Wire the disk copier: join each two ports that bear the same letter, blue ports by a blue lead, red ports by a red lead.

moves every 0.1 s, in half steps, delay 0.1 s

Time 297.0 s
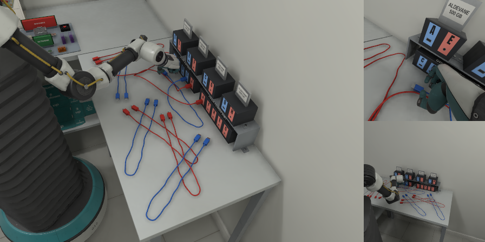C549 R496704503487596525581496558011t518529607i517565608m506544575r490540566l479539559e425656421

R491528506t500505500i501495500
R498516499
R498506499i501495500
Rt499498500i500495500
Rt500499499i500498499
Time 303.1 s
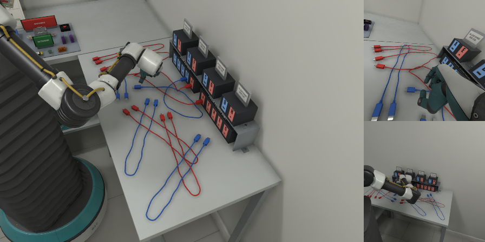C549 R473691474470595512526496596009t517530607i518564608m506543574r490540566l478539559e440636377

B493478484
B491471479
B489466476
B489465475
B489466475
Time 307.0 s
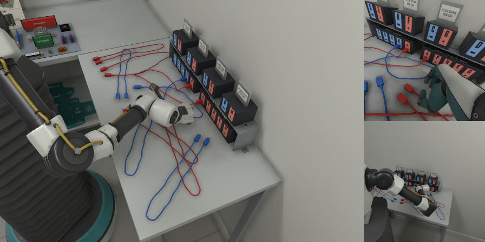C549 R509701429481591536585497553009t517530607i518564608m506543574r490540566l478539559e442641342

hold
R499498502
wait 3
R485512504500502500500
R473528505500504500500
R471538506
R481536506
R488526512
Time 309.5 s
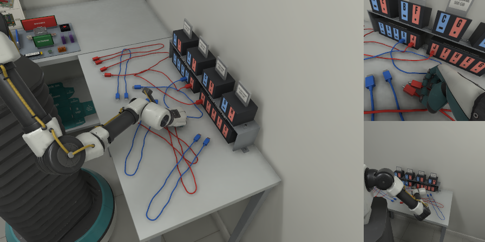C549 R503710433482591537586497551000t517537605i520551608m506544571r490540563l479539556e434650348

R499478502m500500497r500500497l500500498
R501454498500502500500m500500497l500500498
R507430495500510500500t501506497i501494496m500500497r500501497l500500498
R511428492500522500500t502504499i501496498m500500497r500501497l500501498
R513454495500540500500m500500497
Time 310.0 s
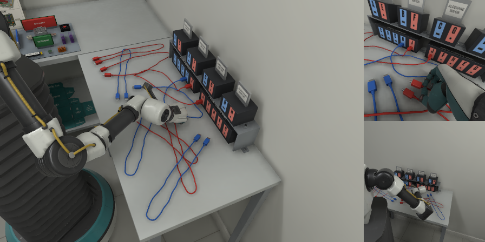C549 R504703432483591537587497548000t516537605i519552608m507544566r490540559l479540553e437646343

R513482500500556500500t502505498i501495497m500501498r500501498l500501499
R515498505500564500500t501507497i501493496l500501499
R516502508500566500500t501508496i501492495m500501499r499502499
R516504508500564500500t502509496
R516504508500564500500t502510495i502490494
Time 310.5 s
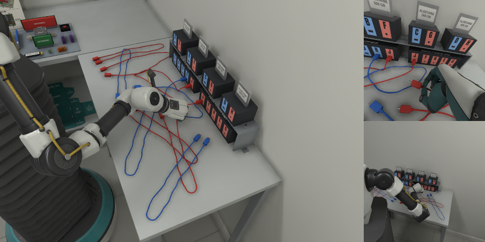C549 R509697432500591541600497505000t517536606i519552608m507545563r490542556l478542551e430653350

R516502508500566500500t502511495i500490493
R514502507500564500500
R514504507499564502500
R516504508499564502500
R518502509500564500500
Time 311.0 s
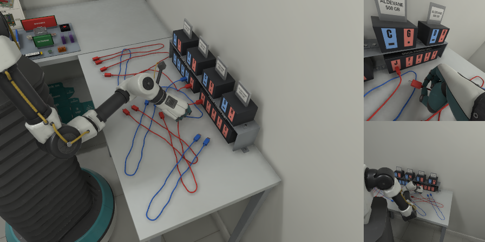C549 R514698433522591535588498452000t516537606i519551608m507545563r490543556l478542551e424663372

R518502509498564499500
R518502509498562499500t502507497i501493496
R522504510500556500500
R531514515500540500500t502505498i501495497
R540522519500524500500
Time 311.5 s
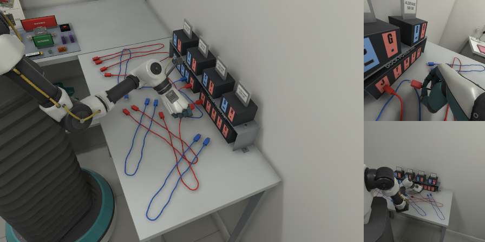C549 R520700434536591519551498414000t516537606i519551608m507545563r490543556l478542551e428662395

R538524518
R529516514t502507497i501493496
R515508505500500500500t502508496i502492495
Rt502506497i501494496
Rt502505498
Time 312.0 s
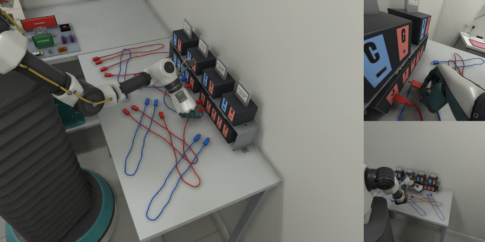C549 R528705438538591515541498409000t516537606i519552609m507545563r490543556l478542551e435656406

hold
hold
R497496501
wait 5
R496496498
hold
hold
hold
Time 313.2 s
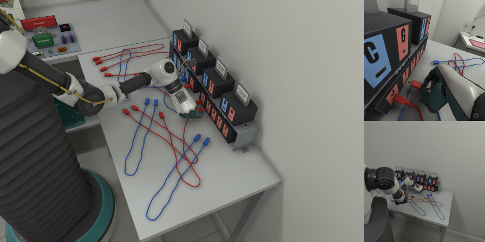C549 R528705438538591515541498409000t516537606i519552609m507545563r490543556l478542551e435656405

R500496500500504500500
R501498498502510501500
R503498499501512503500
R502500496501510503500
R503498499500506500500
R504498502
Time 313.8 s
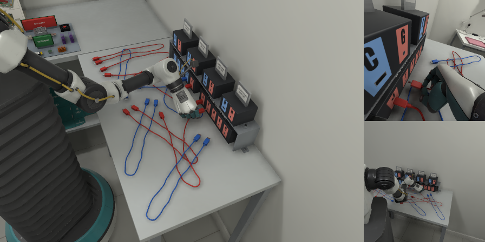C549 R529706437538592513535499406000t516537606i519552609m507545563r490543556l478542551e437654408

R505496503
R505496503
R505496503
R505496504
R504494502
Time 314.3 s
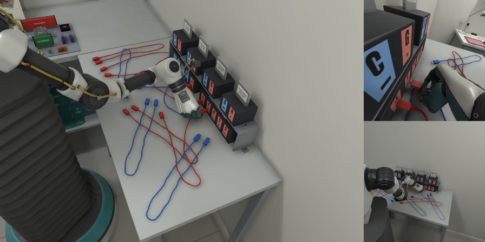C549 R531706438538592513534499406000t516537606i519552609m507545563r490543556l478542551e438653410

R504492502500500500500
R504492502t502506497
Rt502507496i501492495
Rt503508496i502491494
Rt503509496
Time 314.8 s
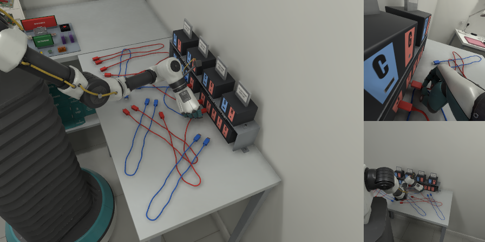C549 R531706438538592513534499406000t516537606i519552608m507545563r490543556l478542551e439652410

Rt503510495i502490493
Rt503511495i502489493
hold
R505492504
R509490509
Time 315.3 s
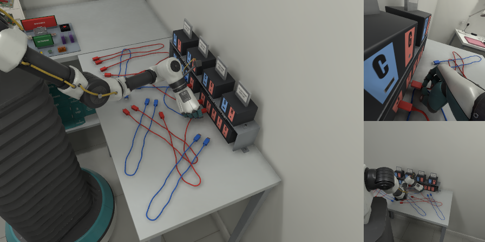C549 R531706438538592513534499406000t516537606i520552608m507545563r490543556l478542551e439652410

R516488512
R519490516
R523490518
R525490521
R527488522
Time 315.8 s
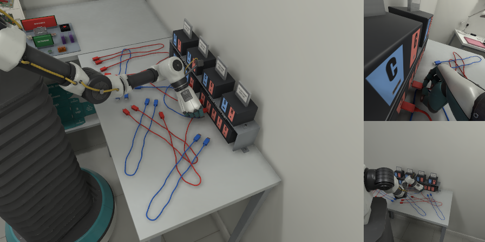C549 R533706439537592512533499406000t514537606i519552608m507545563r490543556l478542551e441649413

R524488520
R515490514
R507490508
R501492503
R496494498
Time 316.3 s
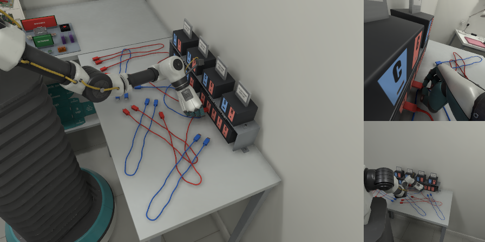C549 R533705439538592512534499406000t515538606i519552608m507545563r490543556l478542551e441648414

R495494497
hold
hold
Rt504509495i502490493
Rt503506497i501493495
R496496498t503505497i501494496
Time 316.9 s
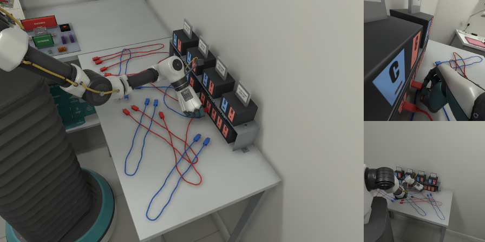C549 R533705439538592513534499406000t515537606i519552609m507545563r490543556l478542551e440650412

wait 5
R496496498
hold
hold
hold
Rt502506498i501495497
Rt502503498i500499498m500500502r500499502l500499501
Rt502498499i499507499m500499507r500499504l501498503
Rt502494501i499512500m500500507r500498508l501497508
Rt501493502i498511501m500499505
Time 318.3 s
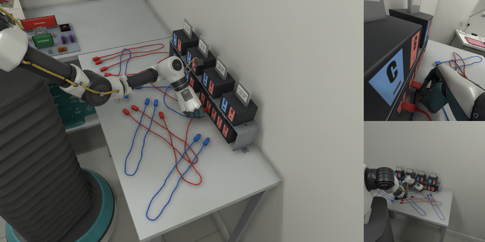C549 R533705439538592513534499406000t517535606i519555607m507544567r490542559l478540553e440651411

Rt500495500m500500502
Rt500499499i500502500m499499505r500500502
Rr500500502l500500501
R496492498m500500502
R490478497m500500501
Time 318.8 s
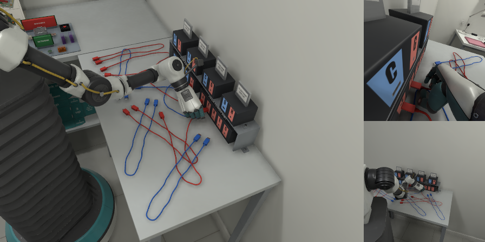C549 R533705439538592513534499406008t518530606i518564608m506543574r490540566l479539559e440651411

R482462491
R468446478500498500500m500500501
R457440459500492500500
R463462424498476499500
R478486394498460499500
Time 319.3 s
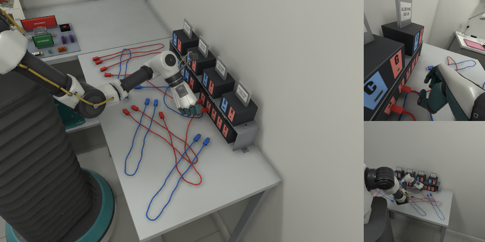C549 R527695433538592514537499407008t518530606i518564608m506543574r490540566l478539560e436656403

R490502375499452497500
R491504376499450497500
R491506391499454497500
R490510411498460499500
R490520446500476500500
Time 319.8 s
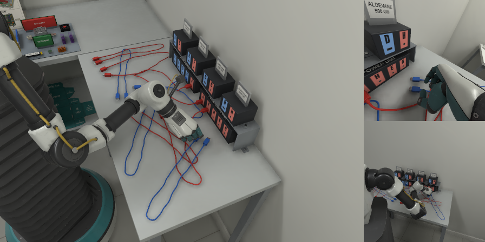C549 R524696404531591527570497429008t518530606i518564608m506543574r490540566l478539560e433655356

R495530478500490500500
R498524499
hold
hold
hold
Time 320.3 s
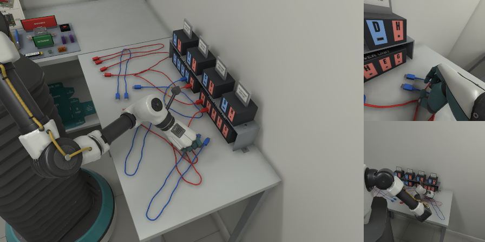C549 R523701400529591529576497435008t518530606i518564608m506543574r490540566l478539560e433649345

hold
hold
hold
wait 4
R501498503
R502498505
